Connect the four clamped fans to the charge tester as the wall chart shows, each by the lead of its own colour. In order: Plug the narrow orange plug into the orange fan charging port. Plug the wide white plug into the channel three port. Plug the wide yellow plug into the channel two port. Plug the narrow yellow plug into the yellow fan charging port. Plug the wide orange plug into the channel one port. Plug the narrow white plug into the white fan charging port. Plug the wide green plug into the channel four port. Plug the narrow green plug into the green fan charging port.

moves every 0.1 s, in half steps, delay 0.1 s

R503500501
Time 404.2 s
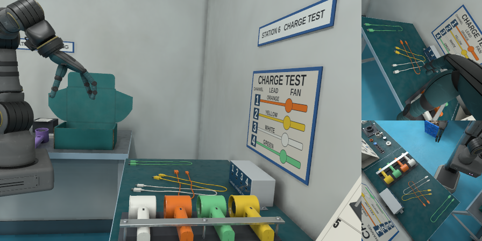C508 R430512438500600500587500549081t513490603i518589604m503590605e358470482

Rm500499500
Ri498500500m500484499
Ri496500500m500463488
Ri496500500m501452468
Ri497500500m502463463
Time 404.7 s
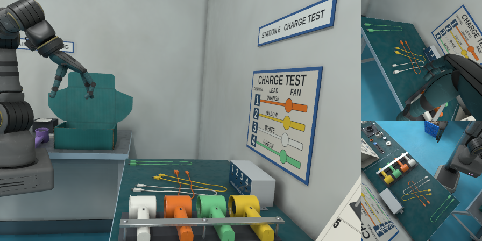C508 R431512438500600500587500549074t513490603i515589604m503563600e358470482

Rm501483472
hold
Rm500498494
Rm500500496
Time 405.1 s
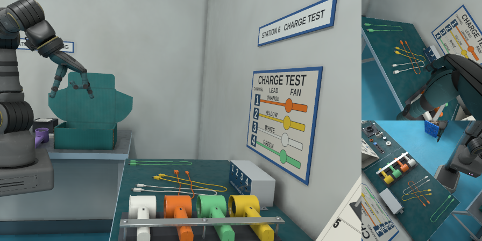C508 R431512438500600500587500549061t513490603i513589604m505537566e358470482

B502496496
B506487486
B512474472
B517462459
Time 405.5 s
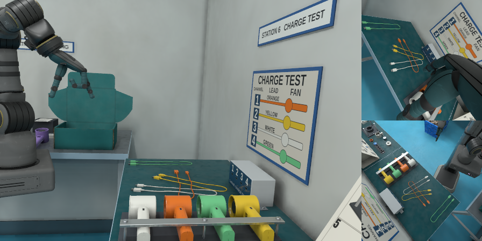C508 R432511434500600500589500546061t513489603i513589604m505537563e361470480

B520453449
B522447442
B523444438
B523444439
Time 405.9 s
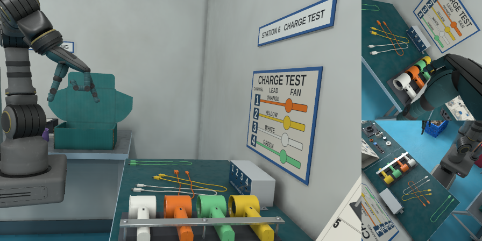C508 R444512403500600500596500530061t513489603i513589604m505537563e382470460

B522448444
B519456451
B515466462
R497498503 B510478476
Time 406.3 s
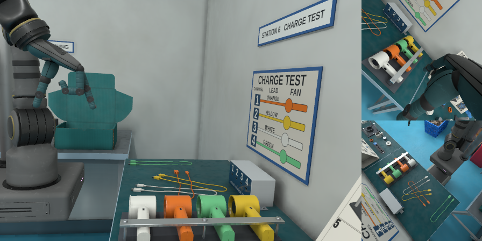C508 R449512376500600500599500515061t513489603i513589604m505537563e396470443

B504490490
hold
hold
hold
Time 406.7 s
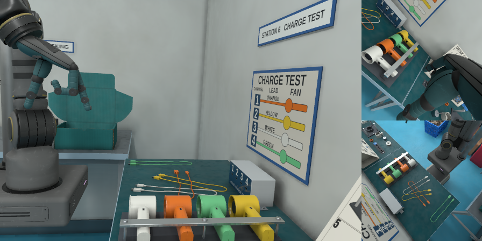C508 R448512373500600500599500513061t513489603i513589604m505537563e398470440

hold
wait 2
R504502499501502502500
R510510499502504506500
R520522497503508514500
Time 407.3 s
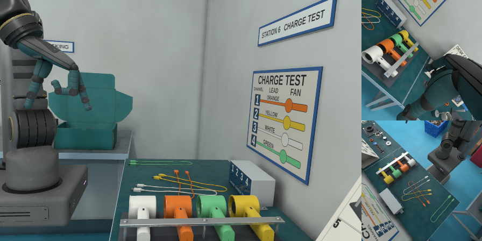C508 R449512373500600500599500513061t513489603i513589604m505537563e398470440

R531536498503514520500
R544548498501520527500
R556558497497526533500
R570566499491530535500
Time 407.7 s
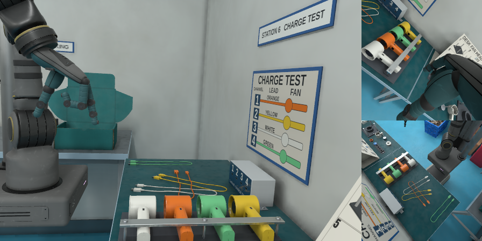C508 R454519373486599502599514503061t513489603i513589604m505537563e401470438

R585570502485532535500
R602574507476532529500
R624574516467530520500
R645570534460524507500
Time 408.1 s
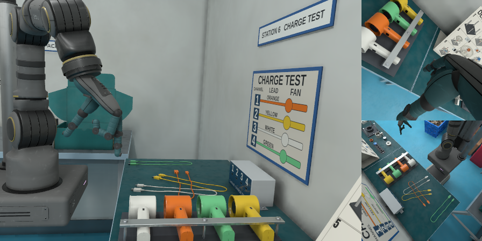C508 R466529373469595498594530486061t513489603i513589604m505537563e405470435

R668566558458516494500
R688562591458506476500e557508499
R703558633465494461500
R709556686478480448500
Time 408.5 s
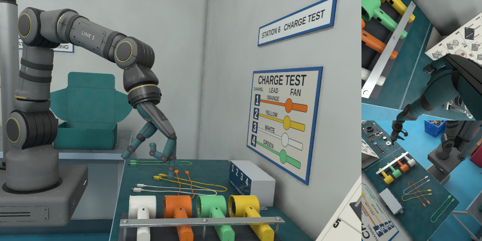C508 R497541384473594477594519471061t513489603i513589604m505537563e416471433

R697556737495466443500
R670556776517458439500
R630556796538456444500e553516537
R588554796558458454500e547518537
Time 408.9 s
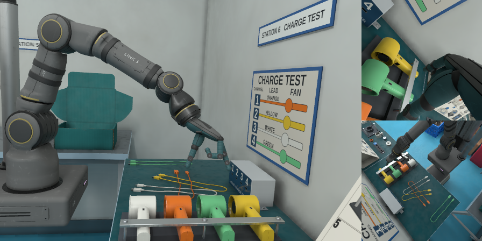C508 R524549418504597475599492486061t513489603i513589604m505537563e424473436

R547550780573462466500e542518534
R513546756581466483500e537520534
R483542732583470496500e534518531
R460538707580472510500e531518529
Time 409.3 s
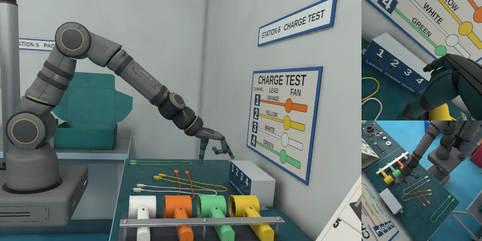C508 R532558469522595521597478500061t513489603i513589604m505537563e432477444

R445532682573474521500e527516529
R437528655564476526500e524516526
R435524629555478530500e521516523
R440520601544482529500e517514518
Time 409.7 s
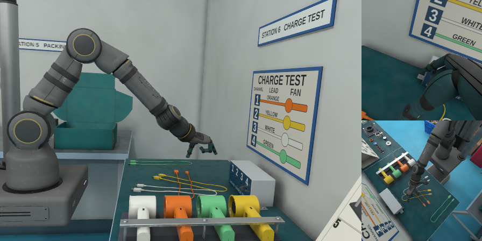C508 R523562495507584553599487506061t513489603i513589604m505537563e435479447

R448514575534486524500e512510515
R462510549523490517500
R478506527512494511500
R489502512
